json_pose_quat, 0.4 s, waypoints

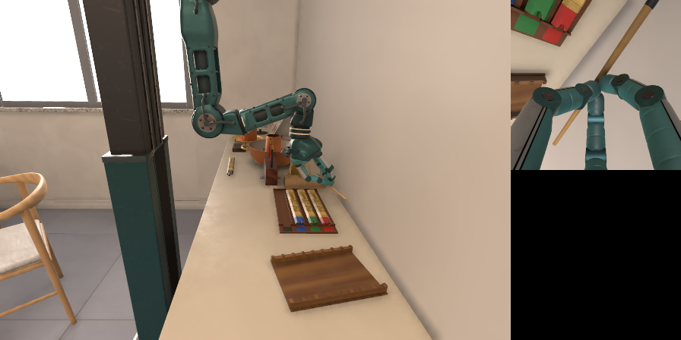R 424 -60 155, 59 -8 -80, 81 9 59, 2, tips 0 -3 151, 11 6 155, -11 6 155. Base. Camera 161 -778 460, 7 93 -35, 100 -7 1
{"arm": {"position": [0.424, -0.060, 0.155], "rotation": [0.255, 0.648, 0.693, 0.184], "gripper": 0.002, "thumb": [0.000, -0.003, 0.151], "index": [0.011, 0.006, 0.155], "middle": [-0.011, 0.006, 0.155]}, "base": [0.000, 0.000, 0.000]}

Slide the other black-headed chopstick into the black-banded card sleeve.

{"arm": {"position": [0.407, 0.000, 0.169], "rotation": [0.257, 0.438, 0.846, 0.164], "gripper": 0.000, "thumb": [0.000, 0.010, 0.143], "index": [0.002, 0.001, 0.150], "middle": [-0.001, 0.000, 0.149]}, "base": [0.000, 0.000, -0.001]}
